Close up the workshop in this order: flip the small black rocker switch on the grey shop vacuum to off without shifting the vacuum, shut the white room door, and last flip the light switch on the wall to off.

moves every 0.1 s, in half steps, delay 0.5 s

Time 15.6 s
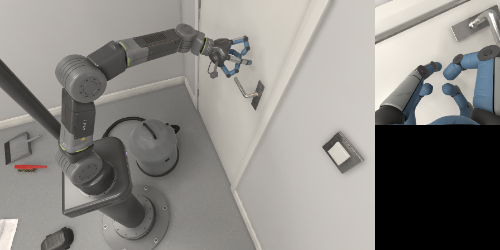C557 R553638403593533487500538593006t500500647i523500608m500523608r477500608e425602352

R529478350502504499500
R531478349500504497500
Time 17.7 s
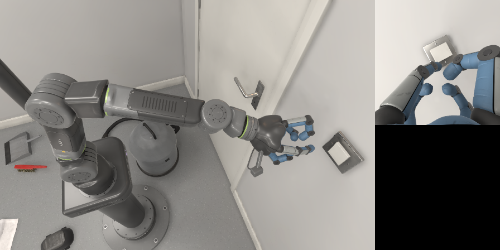C557 R571624312594526479511535593006t500500647i523500608m500523608r477500608e422598331

R559508491
R547504496
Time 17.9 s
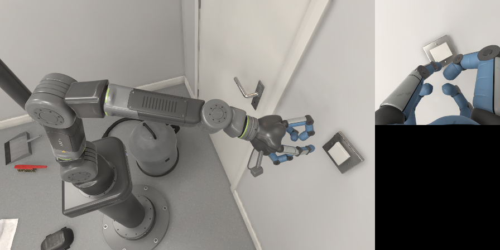C557 R573624312594526479511535593006t500500647i523500608m500523608r477500608e424598332

R538502501
R532500507
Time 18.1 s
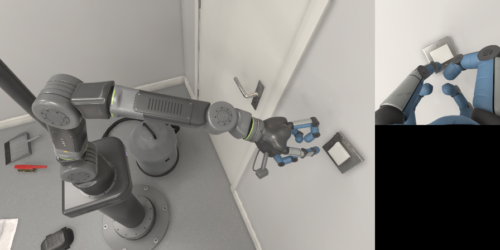C557 R577625311594526479511535593006t500500647i523500608m500523608r477500608e429600331

R528500508
R522502507
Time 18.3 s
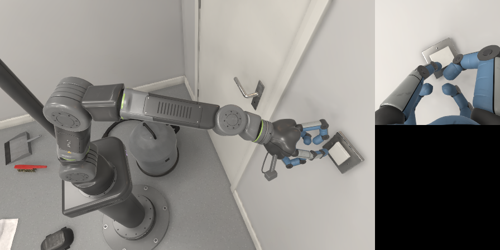C557 R582626310594526479511535593006t500500647i523500608m500523608r477500608e434602330

Rt500499500
hold
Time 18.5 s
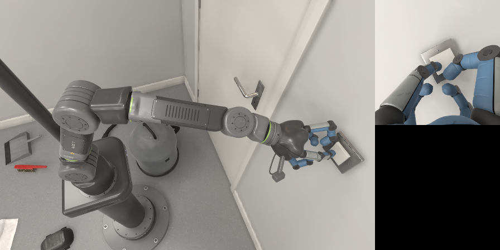C557 R585627310594526479511535593006t500500647i523500608m500523608r477500608e435603330

R507502505t500498501
Rt500498502
